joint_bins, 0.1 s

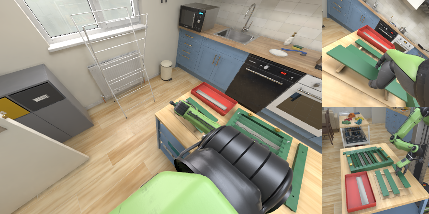R joints -11 41 116 -107 96, 344 -439 74, 0 -5 -100, 3 -100 5, 26, tips 15 19 124, 15 75 125, 6 44 64, -10 42 56. Torso joints 806. Base. Head -35 52. Camera 112 -43 704, 51 -35 -79, -57 -82 0

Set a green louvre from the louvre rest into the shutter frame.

128 128 128 128 128 28 128 128 128 128 128 128 128 128 128 128 128 128 128 128 128 128 128 128
